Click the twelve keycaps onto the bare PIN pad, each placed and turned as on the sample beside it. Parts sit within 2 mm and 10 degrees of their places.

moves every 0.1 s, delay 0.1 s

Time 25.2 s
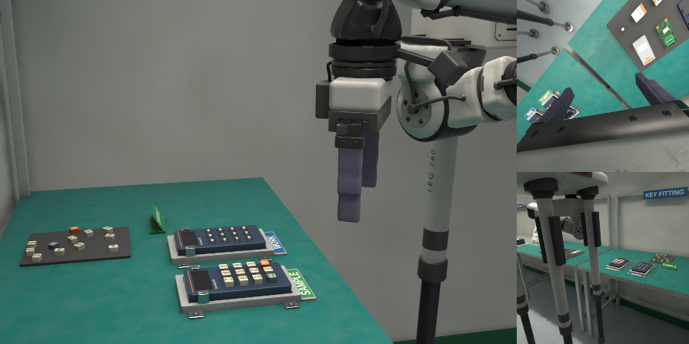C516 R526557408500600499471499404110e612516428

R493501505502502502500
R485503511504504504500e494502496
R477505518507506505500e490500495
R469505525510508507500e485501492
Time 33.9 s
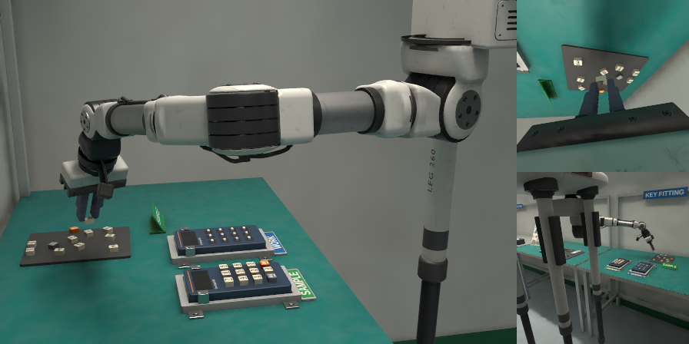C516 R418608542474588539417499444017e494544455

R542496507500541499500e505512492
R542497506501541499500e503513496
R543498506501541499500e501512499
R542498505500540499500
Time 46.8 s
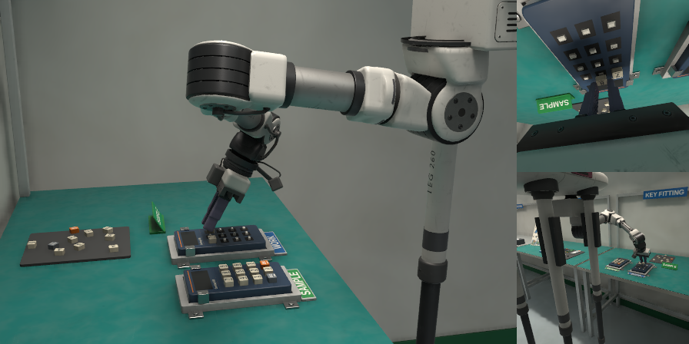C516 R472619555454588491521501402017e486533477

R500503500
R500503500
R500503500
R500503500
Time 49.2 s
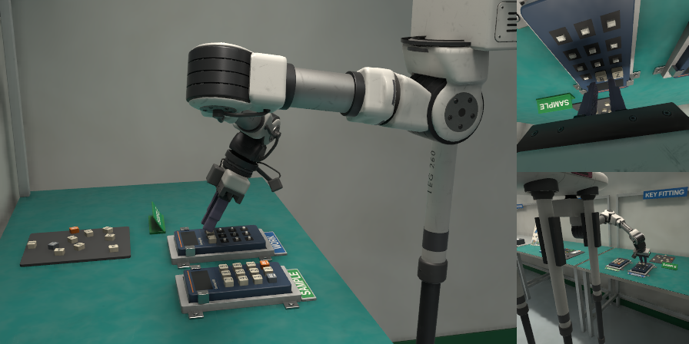C516 R472619555453588492520501402020e486534477

hold
hold
hold
hold
hold
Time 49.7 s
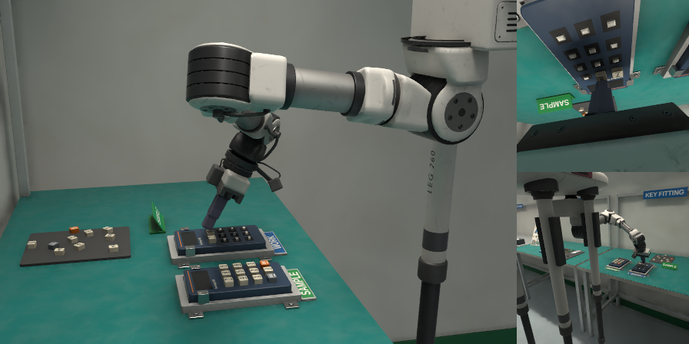C516 R472619555453588492520501402000e486534477

hold
R500502500
R500504500
R500507500e499501503
R500509500
R500511500
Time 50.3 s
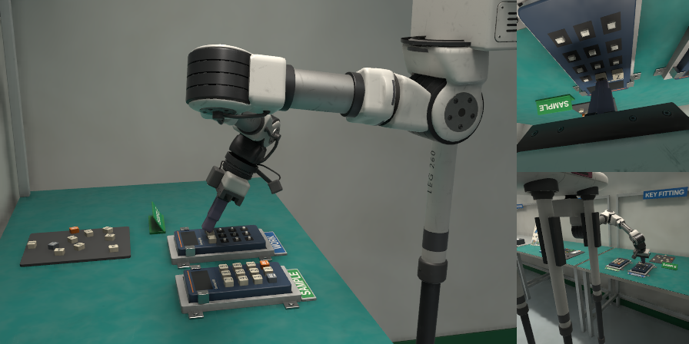C516 R472620555453588492520501402000e486534477

R500514500
hold
hold
R499506500
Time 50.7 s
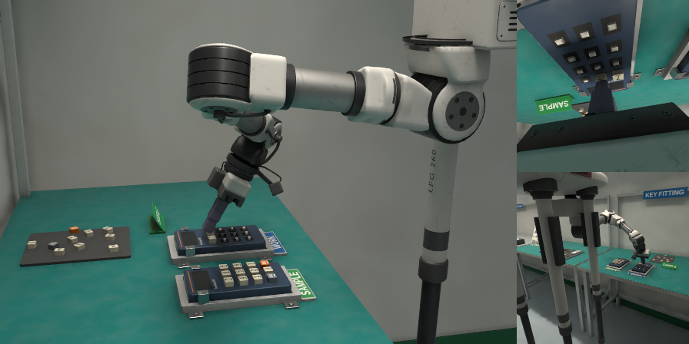C516 R472620555452587491521502402000e485534478

R499500500
R498493500
R496485502500501500521e502489497
R489479505500505500500e504483495
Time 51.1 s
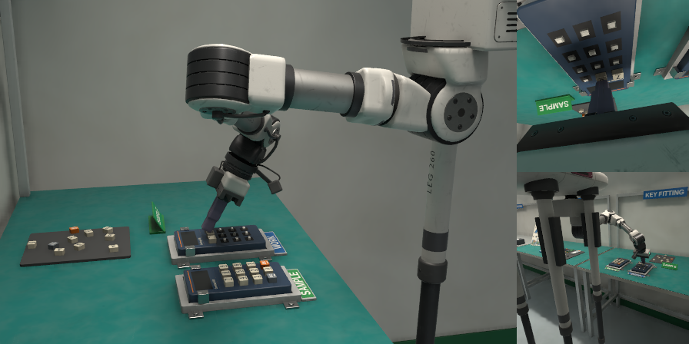C516 R471619555453588491520501402000e486534477

R479477508500509499500e505484493
R465479513500514499500e505488492
R454483517500518499500e503493495
R446489521500522499500e501498498
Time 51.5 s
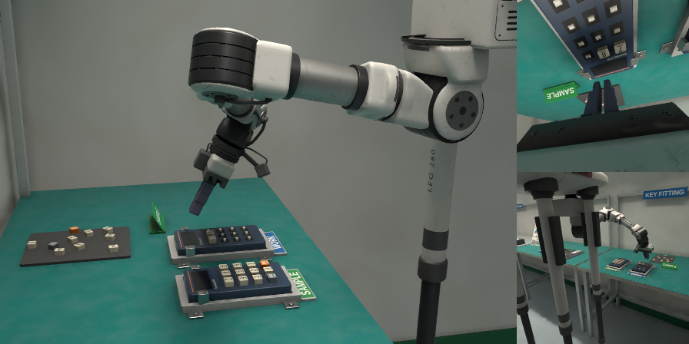C516 R463610558453588497508501400013e488528475

R441494523500524499500e498505502
R438500524500524500500e495511508
R439505524500524500500e492518514
R444511521500522500500e491523517
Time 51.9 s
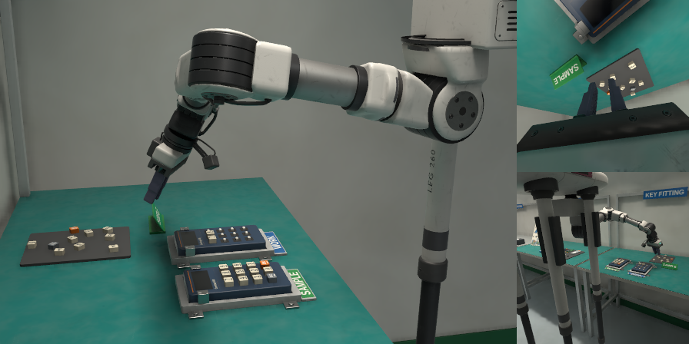C516 R439607567456589511476501403021e487529476

R452517519500520500500e491526519
R464523514500516500500e493525517
R475525510500512500500
R487522506500507500500
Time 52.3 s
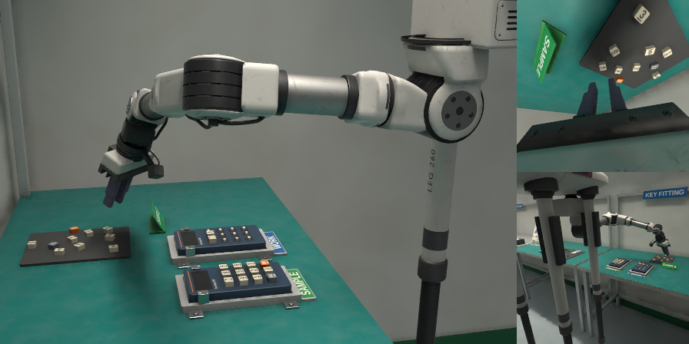C516 R419613574461589523450500413021e483539484

R495517503
R499510501
R500504500
hold
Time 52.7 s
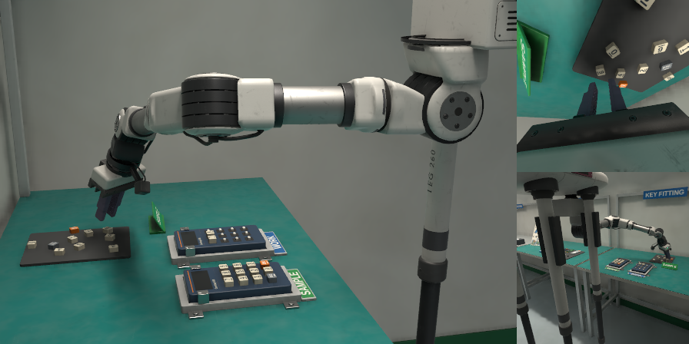C516 R415620576463589525445500417021e482545486

hold
R500505500
R500510500
R500513500
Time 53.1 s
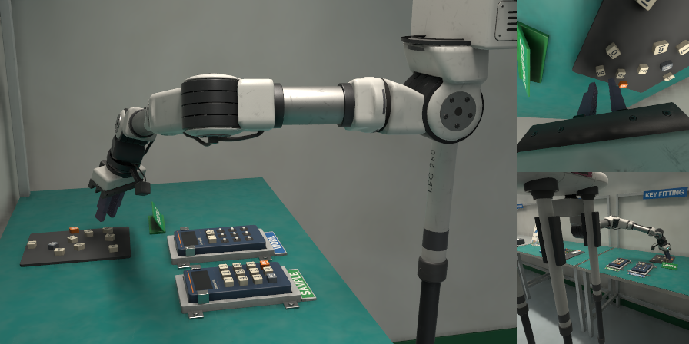C516 R415621576463589525445500417021e482546486

R500512500
R500509500
R500506500
hold
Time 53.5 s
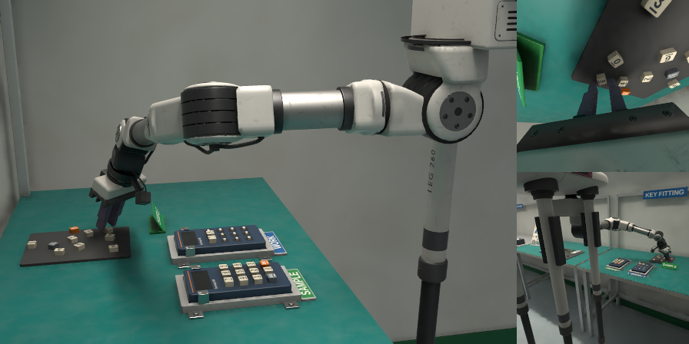C516 R415626576463589525445500417021e482549487

hold
R500500500500501500479
hold
R500500500500500500500
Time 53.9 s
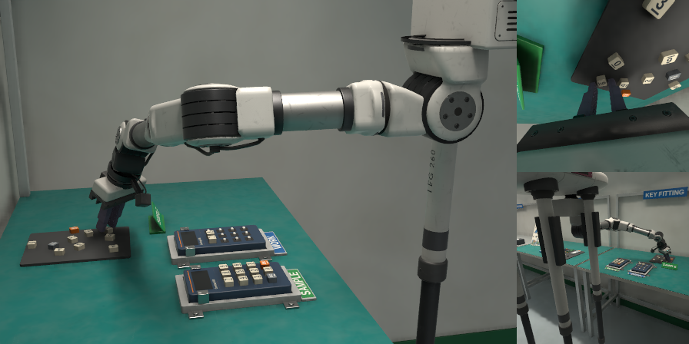C516 R415627576463589525444500417021e482549487

hold
hold
hold
hold
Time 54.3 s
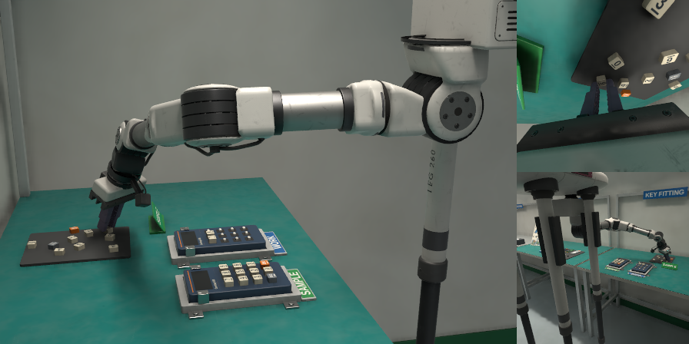C516 R415627576463589525444500417014e482549487

hold
R500493500e499493500
R502484500500501500500e501487497
R507475499500504500500e502485491
R516472497500508500500e504485483
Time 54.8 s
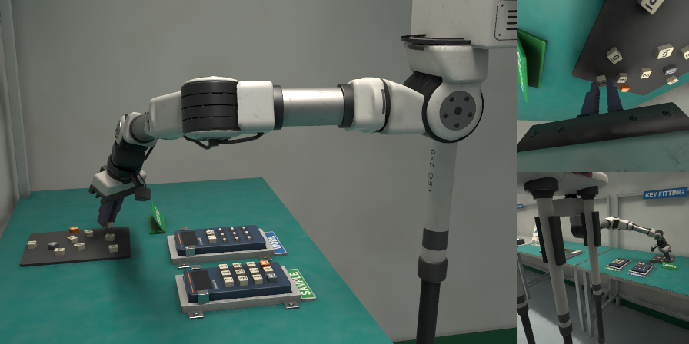C516 R416622576463589526443500418014e482546487

R528470493500514500500e507480474
R541472491500518500500e511480466
R553477488500521500500e514482462
R561484487500523499500e516488461
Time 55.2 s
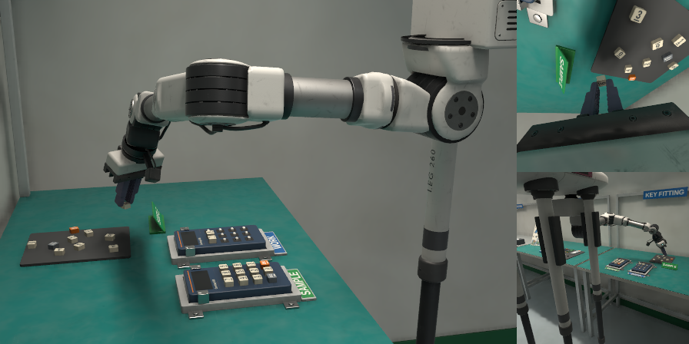C516 R429610573468589533428499431014e485539477

R565492485500524499500e518493460
R565499485500524500500e517499466
R561505486500522500500e516502470
R554511489500520499500e513505476
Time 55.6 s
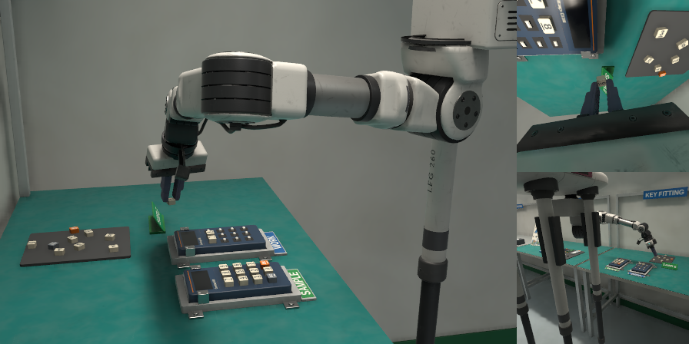C516 R455608567480589541409499458014e492535461

R543517491500515499500e509507484
R531520494500511499500
R517519497500506500500
R507516498500503500500
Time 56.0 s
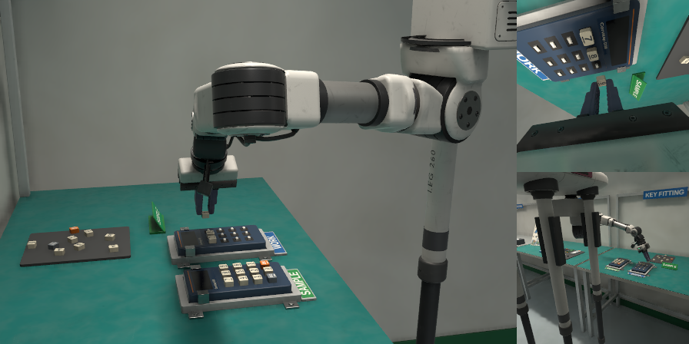C516 R471614564489589544403499477014e496537453

R502510499
hold
hold
hold
R499503500
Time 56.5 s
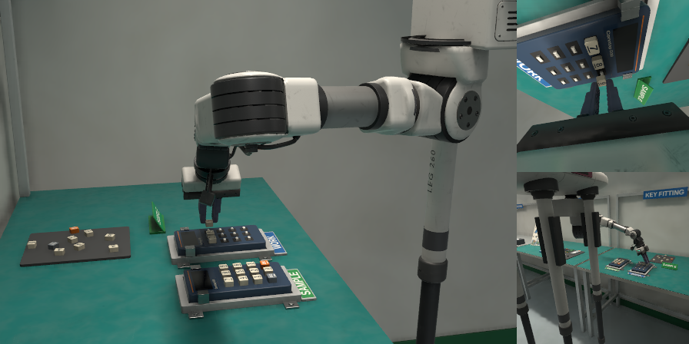C516 R472618563489589544402499479014e496540453

R498506499500500499500
R499506499
R500504500
R500503501
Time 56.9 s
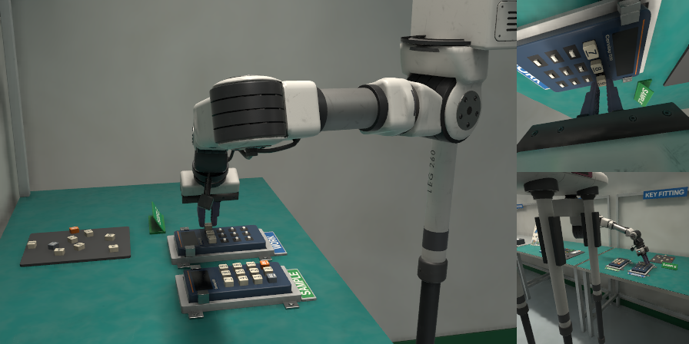C516 R472620563490589544402500479014e496542453

R500503500
R500504500
R500506500
R500507500
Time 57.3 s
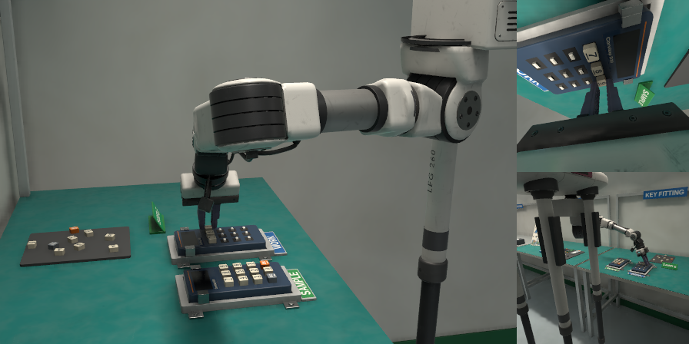C516 R472621563490589544402500479014e496542453

R500509500
R500511500500500500500
R500513500
hold
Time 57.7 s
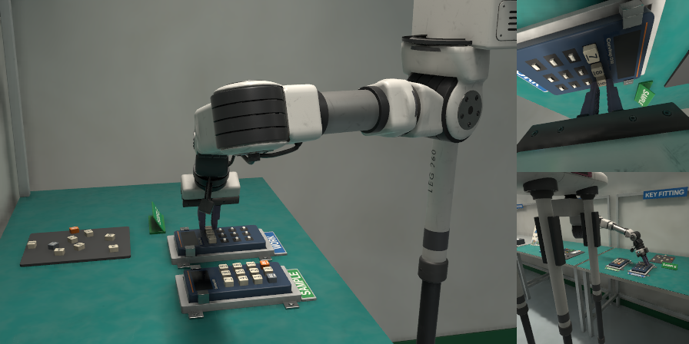C516 R472621563489589545402499479014e496543452

hold
R500509500
R500505501e498499503
R500502501e498496503
R500499501
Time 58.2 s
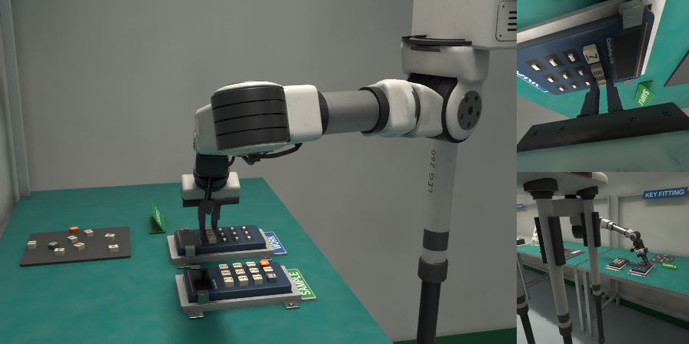C516 R472621563490589545402499479014e496543452

hold
hold
R500498501500500500510
R500498500500500500504
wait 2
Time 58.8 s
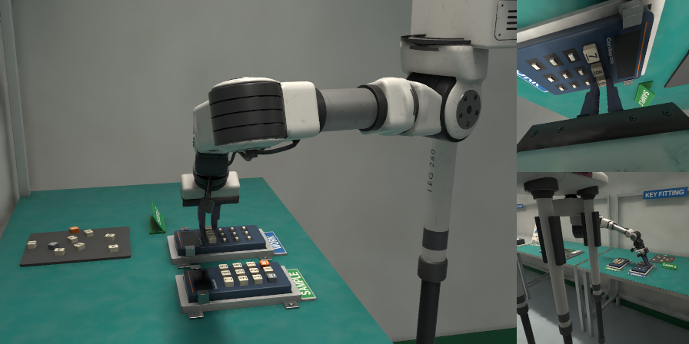C516 R472621563490589544402499479014e496542453

R500500500
R500501500
hold
hold
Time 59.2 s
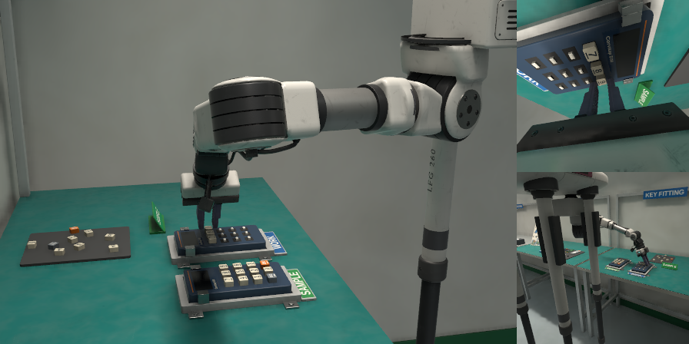C516 R472621563490589544402500479018e496542453

R500493500
R498486500500498500500
R490480501500491500500
R480478502500483500506e498485506
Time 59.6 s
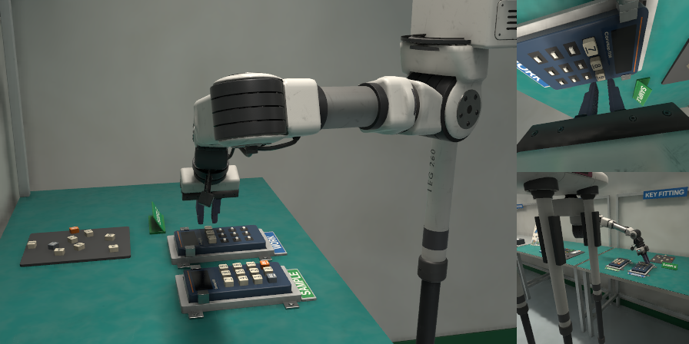C516 R471617563489589544403500476018e496541452

R468479504500474500500e494485513
R460483505500466500500e490487520
R455487505500462500500e487492525
R454491504500462500500e486494528
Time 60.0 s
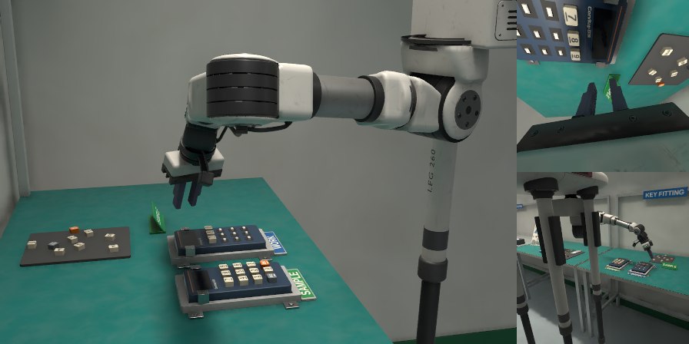C516 R457609565473589536420500440024e494535457

R453495504500462500500e485497532
R453497504500461501500e484500537
R454500504500461501500e484503541
R454502504500461501500e485505545
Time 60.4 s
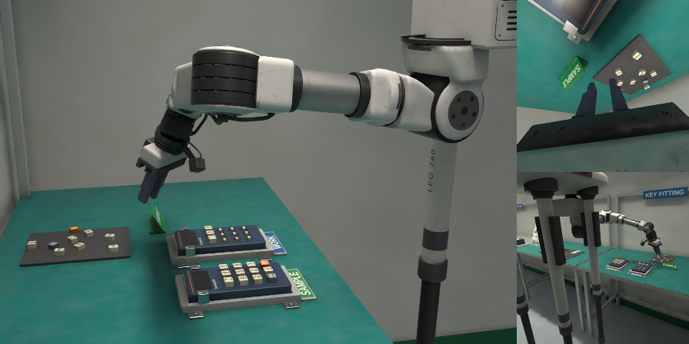C516 R438607567458589517464500407024e488534470

R454505504500462500500e486509549
R455508504500462500500e488513552
R457512504500462501500e491517554
R460516504499463501500e495520558
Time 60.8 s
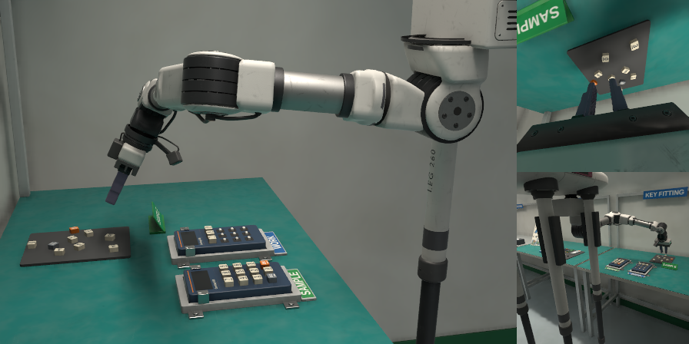C516 R419609568456589492518500402024e482537490

R468520503500469500500
R477522502500477500500
R487521501500487501500
R495517501
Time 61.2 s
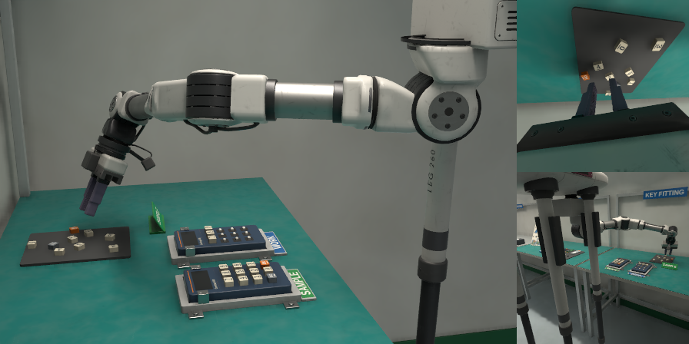C516 R407617569463589475556500417024e481546511

R499510500
R500503500500500500500
hold
R500500500
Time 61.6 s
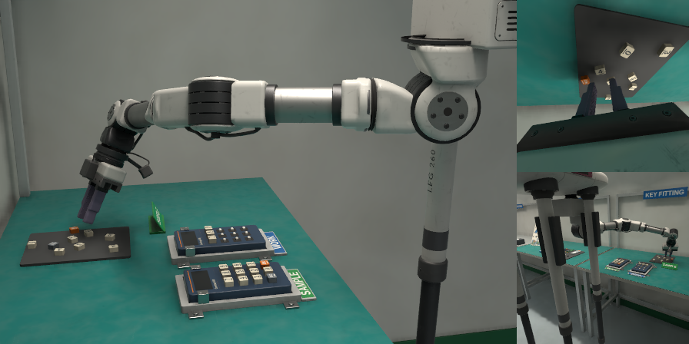C516 R406620569462589474557500418024e482550514

R500501500
R500506500
R500510501
R500513500
R500512500
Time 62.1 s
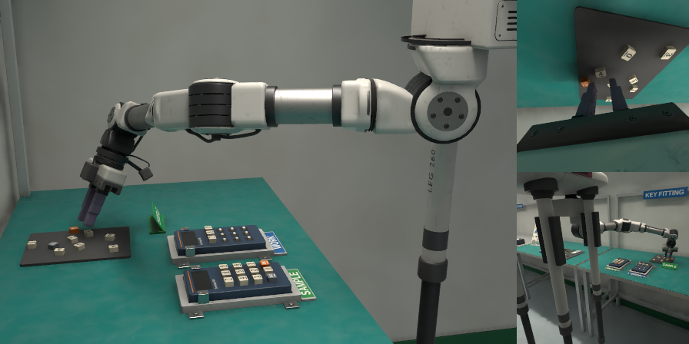C516 R406623569463589474557500418024e482551515

R500509500
R500505500
R500503500
hold
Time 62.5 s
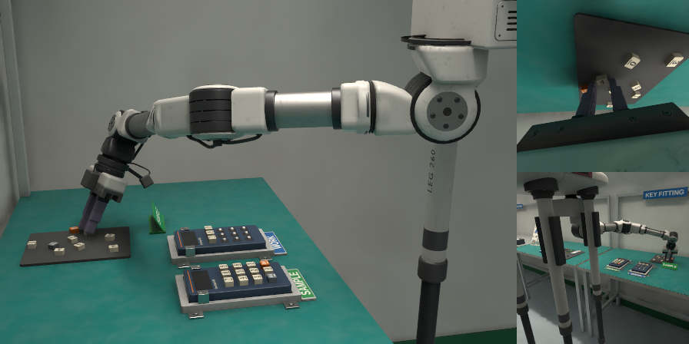C516 R406626570462589474557500418024e482553515

hold
R500500500500500500476
hold
hold
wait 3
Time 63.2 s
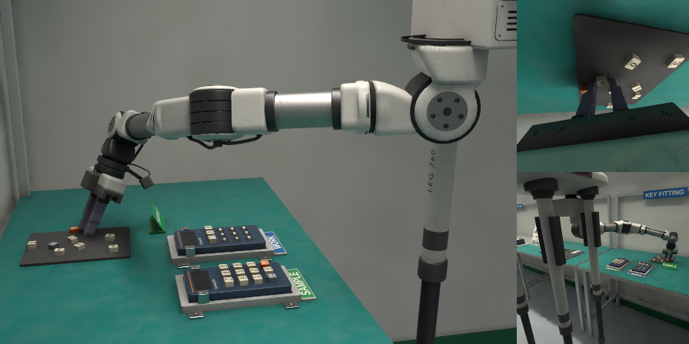C516 R406627569462589474557500418021e482553515

hold
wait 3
R500493500e500492499
R502485499500503500500
R507477498500513500500
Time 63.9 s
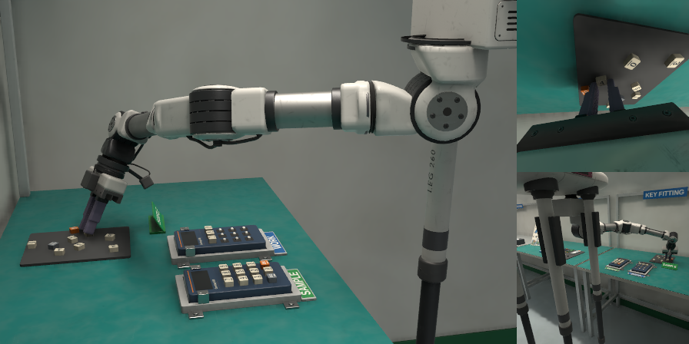C516 R406626570462589474557500418017e482552515

R513475497500523500500
R518477496500532500500e499478451
R522481495500536499500e503478448
R525485494500538499500e506483448
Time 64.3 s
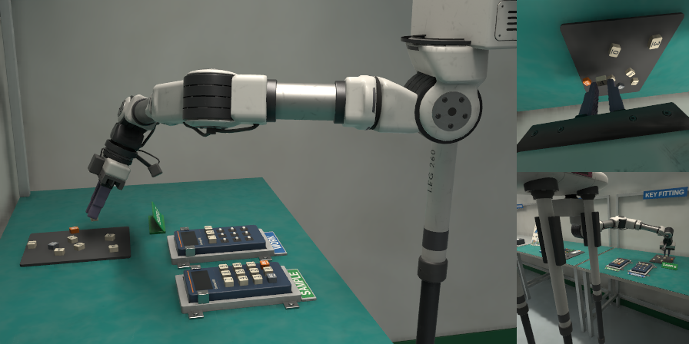C516 R411616569456589486531500405017e481544501

R527488494500539499500e509486450
R528491494500539499500e511491453
R529492494501539499500e513494455
R530493494501539500500e514499458
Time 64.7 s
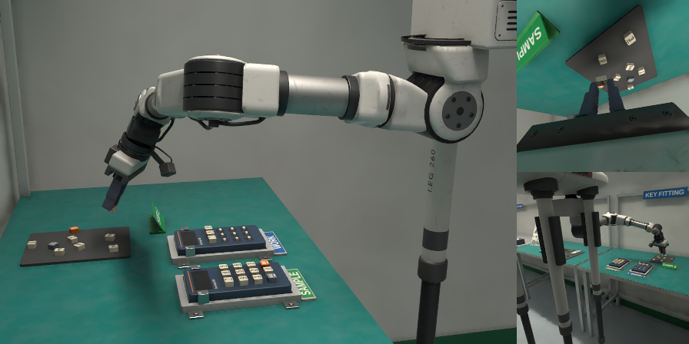C516 R422611566455589511476499403017e484538480

R530494494500539500500e515501461
R530495494500539499500e514504467
R530496494500539499500e513509471
R531497493501539500500e512513475
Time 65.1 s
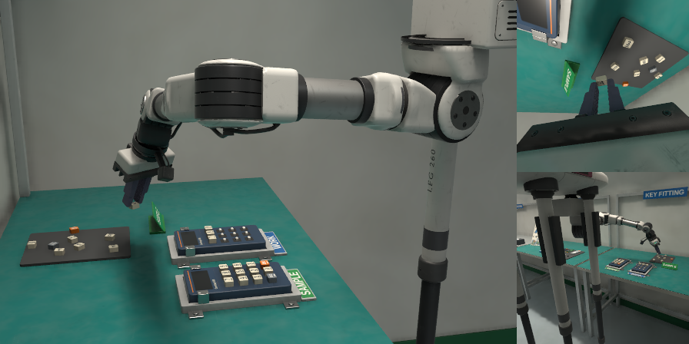C516 R434608563468589533428500431017e490538464

R531498493501539500500e511514479
R531499492500539500500
R531500492500540500500
R531500492500540500500e503518494
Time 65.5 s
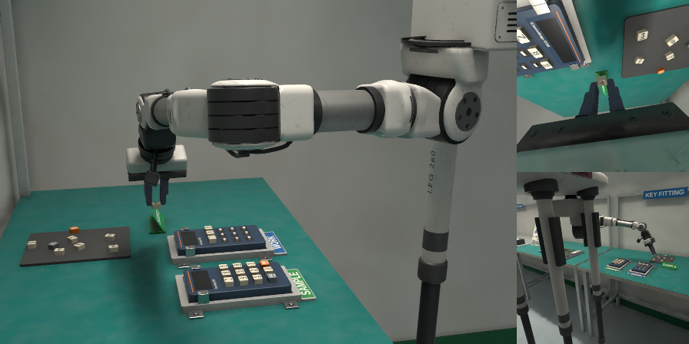C516 R447607560490589545402500479017e495544454

R532501492500540500500e500514500
R531502491500539500500e499512502
R531504491500539500500e497510505
R530505491500539500500e496509507
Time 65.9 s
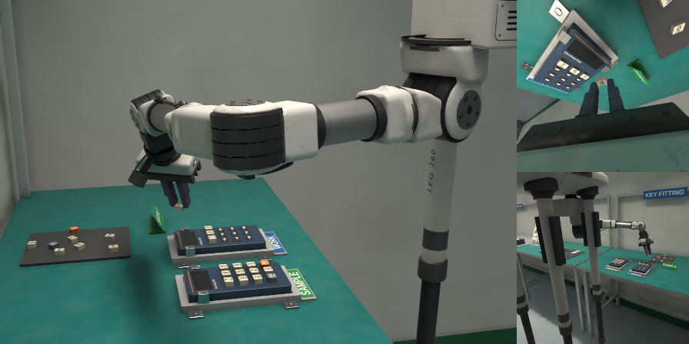C516 R461607557516589543406499535017e496550453

R531505491500539500500e494507510
R530507490500539500500e493505512
R529510490499539500500e493505512
R526513491500535500500e493508514
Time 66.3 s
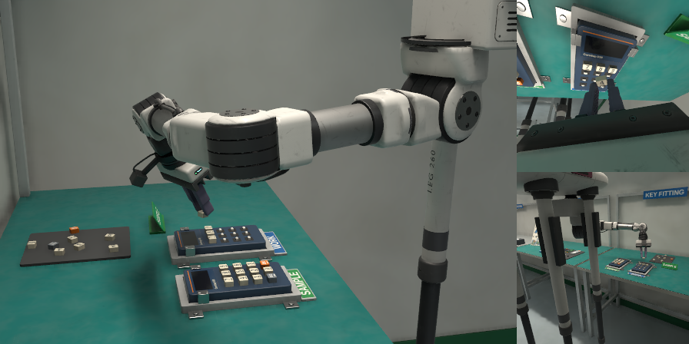C516 R473610553536589528439499580017e494553456

R523517492500529499500e495507510
R515517495500518499500e497508507
R507514498500508500500e499506503
R502509499
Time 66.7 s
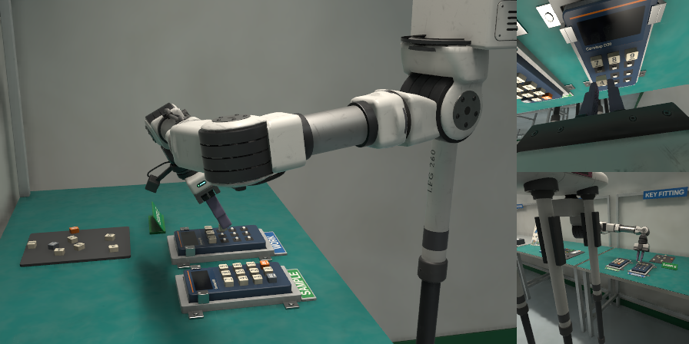C516 R482615550545589512475500597017e492556461

hold
hold
hold
R500502500
R500504500500500501500
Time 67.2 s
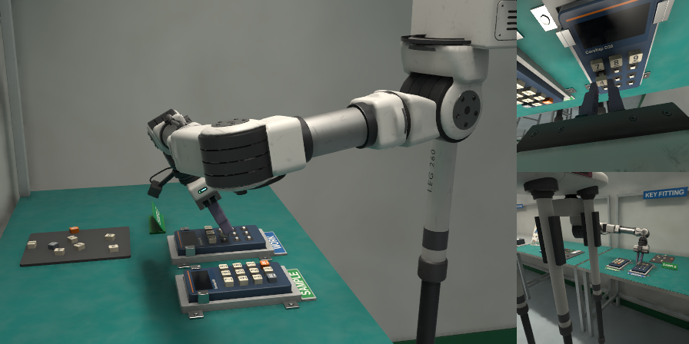C516 R483618550545589510478500598017e492557461

R500505500
R500504500
R500503500
R500503500
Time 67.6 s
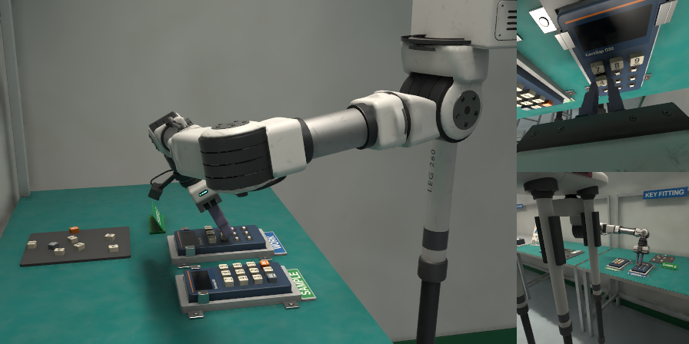C516 R483620550544589510478499598017e492558461

R500504500
R500507500
R500509500
R500509500
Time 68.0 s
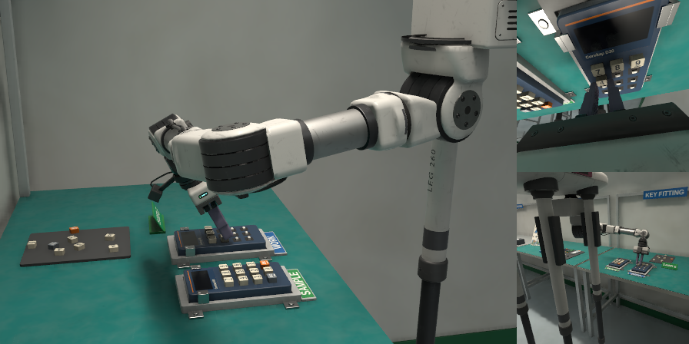C516 R483621549544589511478499598017e492559461

R500512500
R500514500
hold
hold
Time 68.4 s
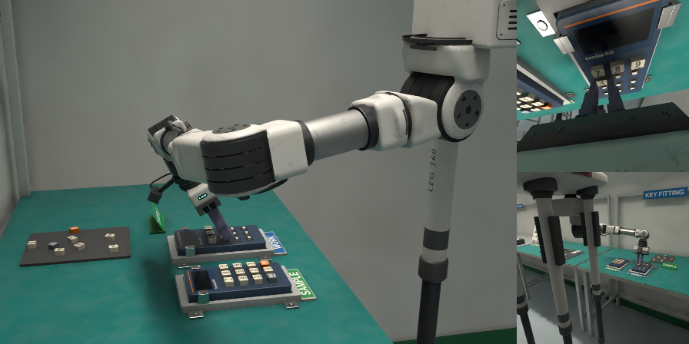C516 R483621550545589511478499598017e492560461

R501509500
R501504500
R501500500
R501497500
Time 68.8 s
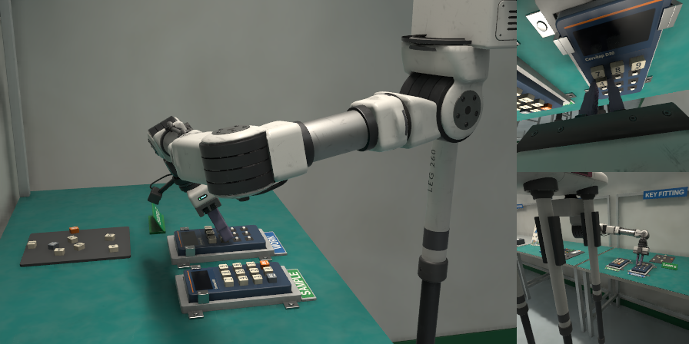C516 R483622550545589511478499598017e492560461

hold
hold
R500499500
hold
hold
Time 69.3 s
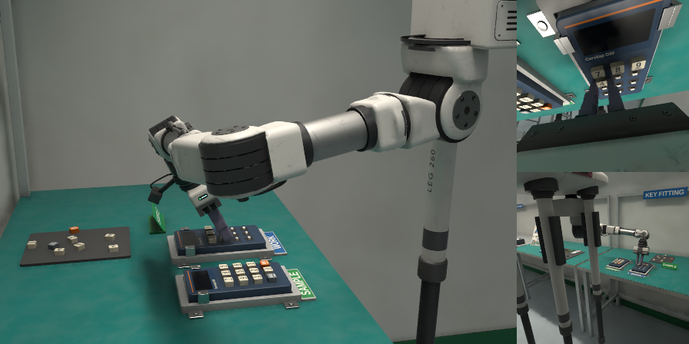C516 R483622550544589510478499598017e492560461

hold
R500500500
hold
hold
hold
R500500500500500500510
R500500500500500500503
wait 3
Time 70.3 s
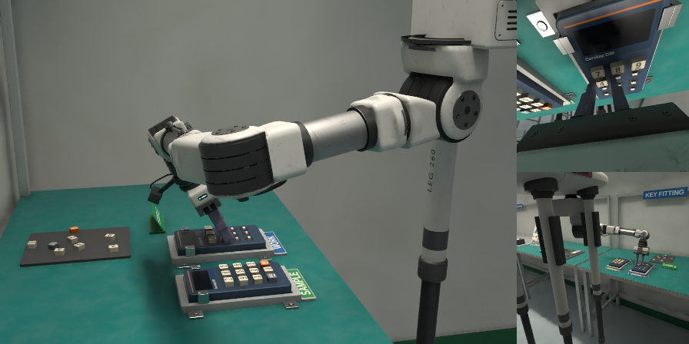C516 R483622550545589510478500598027e492560461

hold
hold
hold
R499491500500499500500
R497482500500497500500
